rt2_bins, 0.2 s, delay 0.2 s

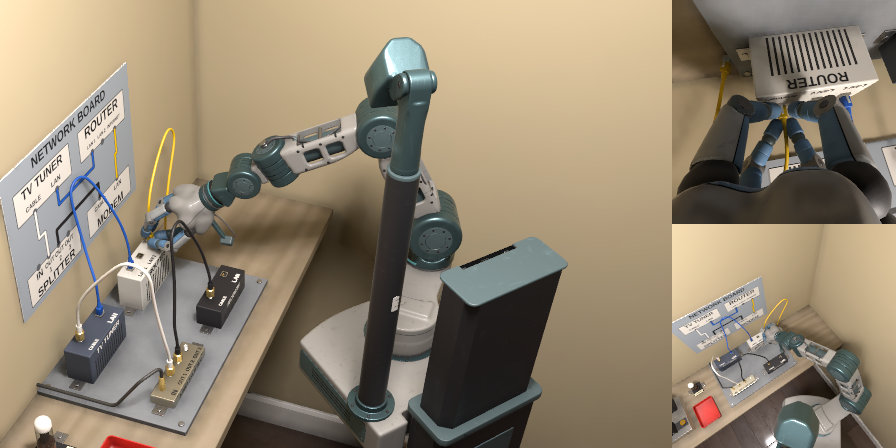R 497 345 125, 47 58 -66, -6 77 63, 13, tips 0 -19 156, 20 0 158, 0 14 159, -14 0 157. Base. Camera -909 912 1312, 64 -47 -61, -55 -83 7

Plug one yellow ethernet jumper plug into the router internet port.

0 128 128 126 128 128 128 206 128 130 127 129 128 128 128 140 130 117 128 131 128 128 128
